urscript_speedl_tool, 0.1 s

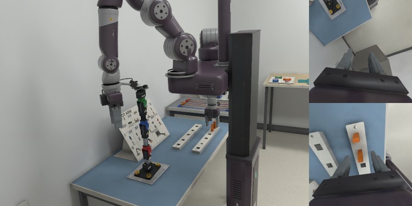R 353 697 1679, 0 100 -1, 86 0 -50, 62. L -171 335 901, 0 100 1, 37 1 -93, 48. Base. Camera 762, -2 29 96, 100 8 0

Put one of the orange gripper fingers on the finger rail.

speedl(in_tool([-0.002, -0.002, 0.007, 0.00, 0.00, 0.00]), a=5) # right
rq_move(87) # right
speedl(in_tool([0.000, 0.000, 0.000, 0.00, 0.00, 0.00]), a=5) # left
rq_move(124) # left
set_base([0.000, 0.000, 0.00])
